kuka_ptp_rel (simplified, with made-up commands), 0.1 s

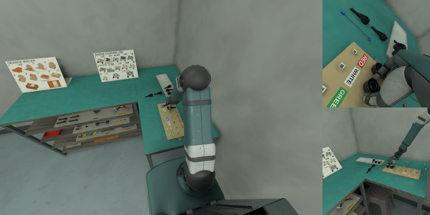R joints 8 37 114 -7 -5, 604 -68 30, -2 -5 -100, 100 -8 -2, 20, tips 15 22 124, 15 71 125, 7 44 70. Torso joints 618. Base. Head -14 49. Camera 15 154 746, 64 -16 -75, -25 -97 0

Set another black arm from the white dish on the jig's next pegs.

PTP_REL {A1 0.01, A2 -0.72, A3 0.14, A4 0.58, A5 -0.01}
GRIP(20.4)
